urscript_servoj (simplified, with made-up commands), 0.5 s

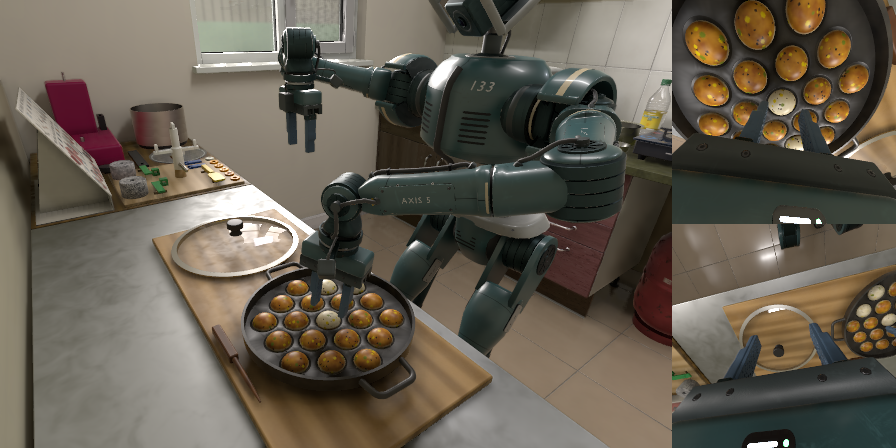R joints 105 56 -85 119 -74 101 -115, 375 -218 265, 0 0 -100, 0 100 0, 68. L joints 88 30 -101 88 89 -70 -93, 513 108 74, 6 -11 -99, 48 -87 13, 43. Torso joints 343. Base. Camera 828 568 508, -52 -73 -45, -82 57 2
right: servoj([1.8291, 0.9769, -1.4757, 2.0748, -1.2909, 1.7682, -2.0086])
right: rq_move(96)
left: servoj([1.5387, 0.5279, -1.7709, 1.5327, 1.5578, -1.2272, -1.6267])
left: rq_move(154)
set_torso([0.343])
set_base([0.000, 0.000, 0.0000])

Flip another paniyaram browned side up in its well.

right: servoj([1.8297, 0.9754, -1.4757, 2.0751, -1.2905, 1.7685, -2.0070])
left: servoj([1.4641, 0.5444, -1.7489, 1.5243, 1.5125, -1.0880, -1.6445])
left: rq_move(167)
set_base([0.000, 0.000, -0.0001])
